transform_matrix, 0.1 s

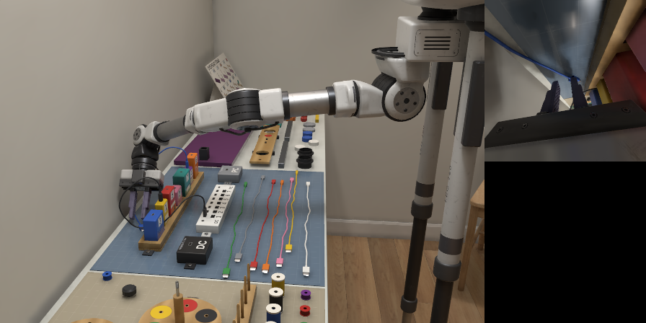R 892 62 789, -3 64 -76, -100 -5 0, 22. Base. Camera 422 1215 1381, 15 -93 -34, -99 -15 -2
matrix: 0.035 -0.999 -0.035 0.892 -0.764 -0.049 0.643 0.062 -0.644 0.004 -0.765 0.789; gripper: 0.022
base: 0.000 0.000 0.000

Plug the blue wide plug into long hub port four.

matrix: 0.041 -0.999 -0.031 0.892 -0.765 -0.051 0.642 0.062 -0.643 -0.002 -0.766 0.777
